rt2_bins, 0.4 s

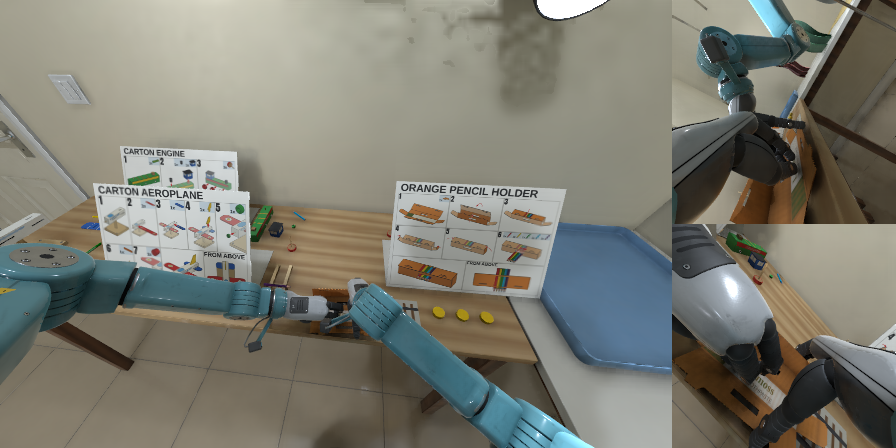R 452 -30 19, 0 0 -100, 100 6 0, 96, tips 15 -14 122, 21 106 124, 4 105 125. L 433 26 20, 31 -49 -82, 10 87 -48, 2, tips 15 -39 124, 21 -56 125, 4 -56 125. Base. Head 3 41. Camera 159 4 570, 75 4 -66, 5 -100 0

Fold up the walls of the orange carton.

0 128 128 128 128 128 128 20 128 130 128 128 128 128 128 128 128 128 128 128 128 128 128 221 128 128 128 128 128 128 128 128 128 128 128 128 128 128
